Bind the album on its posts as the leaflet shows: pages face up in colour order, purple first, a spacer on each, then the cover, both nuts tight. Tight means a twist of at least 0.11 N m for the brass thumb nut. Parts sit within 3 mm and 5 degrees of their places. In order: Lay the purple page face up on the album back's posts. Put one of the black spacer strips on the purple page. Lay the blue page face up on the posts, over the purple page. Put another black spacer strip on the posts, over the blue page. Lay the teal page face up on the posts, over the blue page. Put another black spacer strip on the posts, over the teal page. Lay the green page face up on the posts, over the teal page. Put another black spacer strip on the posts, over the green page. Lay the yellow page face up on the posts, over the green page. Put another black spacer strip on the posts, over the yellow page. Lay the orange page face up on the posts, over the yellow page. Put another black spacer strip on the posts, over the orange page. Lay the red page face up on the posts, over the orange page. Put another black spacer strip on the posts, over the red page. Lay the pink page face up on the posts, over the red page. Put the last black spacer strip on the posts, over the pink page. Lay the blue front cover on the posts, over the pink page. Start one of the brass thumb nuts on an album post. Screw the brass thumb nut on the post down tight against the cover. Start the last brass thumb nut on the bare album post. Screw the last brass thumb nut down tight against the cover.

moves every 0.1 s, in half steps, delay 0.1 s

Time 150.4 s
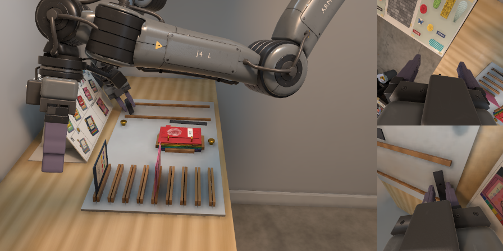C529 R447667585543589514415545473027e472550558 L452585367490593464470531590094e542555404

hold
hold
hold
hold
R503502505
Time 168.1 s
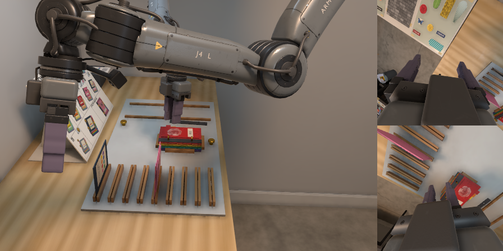C529 R493634494492598481426507567029e476546579 L452585367490593464470531590094e542556404

R485498439488438511500
R485498439490438512500
R486500435490440512500
R487504433489446509500
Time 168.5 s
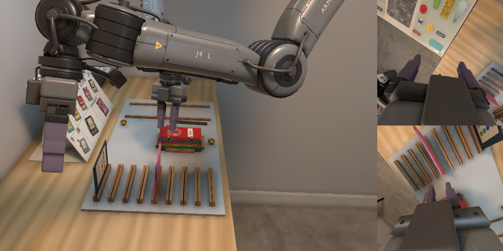C529 R490633482495596472405504532029e472545574 L452585367490593464470531590094e542555404

R489506440491454508500
R491508455494470505500
R496508472498486501500
R498504487
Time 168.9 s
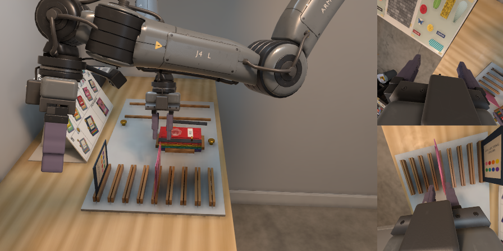C529 R488635470500594466400500502029e468545564 L452585367490593464470531590094e542555404

R499500498500498500500
R500500500e494494498
hold
hold
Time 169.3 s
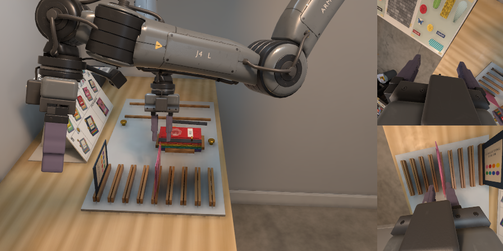C529 R487635470500594466400500501029e468545564 L452585367490593464470531590094e542555404

hold
hold
R493510496
R488524490
R491536489
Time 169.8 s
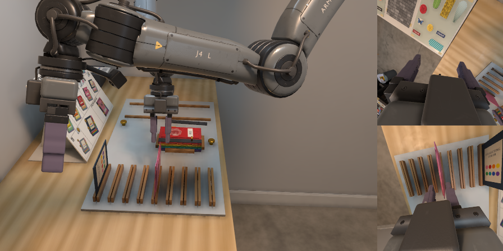C529 R486638469500594466400500501029e468545562 L452585367490593464470531590094e542555404

R495544490
R498538493
R501524498
R500510500499500502500
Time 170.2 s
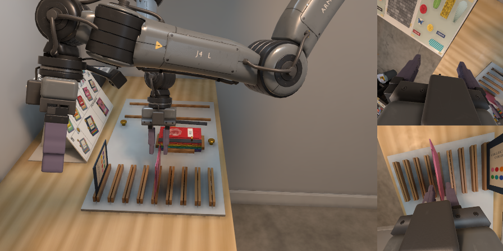C529 R486646467500594466400500501029e470548559 L452585367490593464470531590094e542555404

hold
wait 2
R499500502500500500471
hold
R500500500
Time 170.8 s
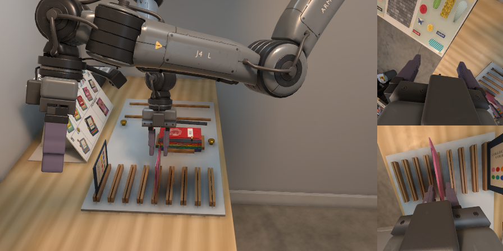C529 R485646467499594466400500501029e470548560 L452585367490593464470531590094e542555404

hold
hold
hold
hold
